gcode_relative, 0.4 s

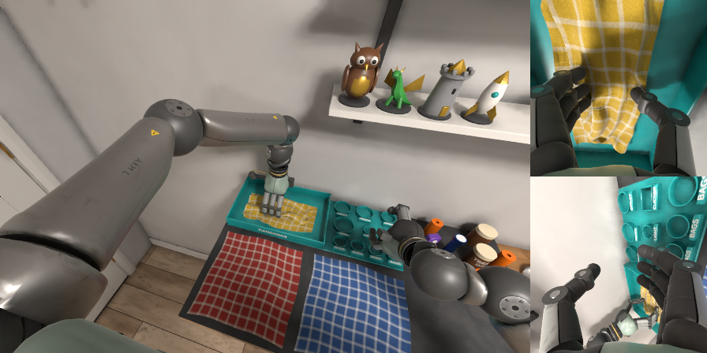R 559 -171 151, 82 8 -57, -58 12 -81, 49, tips 0 -34 145, 23 33 147, 0 33 147, -23 33 147. L 641 150 23, -2 1 -100, 100 1 -2, 54, tips 0 25 144, 23 -50 147, 0 -47 147, -23 -47 147. Base. Camera 133 25 651, 69 22 -69, 31 -95 0

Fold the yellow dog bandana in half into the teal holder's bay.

T1 G91 G1 X0.0 Y0.0 Z0.0 A0.0 B0.0 C0.0 S49.2
T2 G91 G1 X14.1 Y-0.5 Z0.2 A0.0 B0.0 C0.0 S56.2
